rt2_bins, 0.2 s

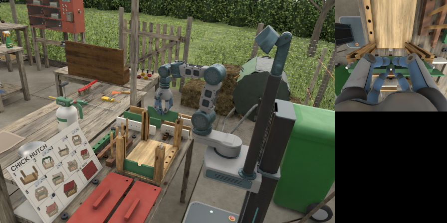R 486 -50 254, 0 1 -100, 71 -71 0, 15, tips 0 -17 155, 17 0 156, 0 17 156, -17 0 156. Base. Camera 51 1245 950, 26 -85 -45, -94 -33 8

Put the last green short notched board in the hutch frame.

0 128 128 100 128 128 128 254 128 128 128 128 128 128 128 128 128 128 128 128 128 128 128
